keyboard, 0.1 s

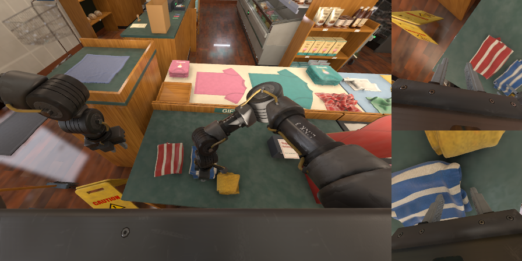R 40 677 212, 0 100 0, -10 0 -100, 56. L -318 482 257, -5 99 14, 94 0 34, 36. Base. Head 0 54. Camera 1502, 0 81 58, 100 0 0

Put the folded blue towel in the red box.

R> f3
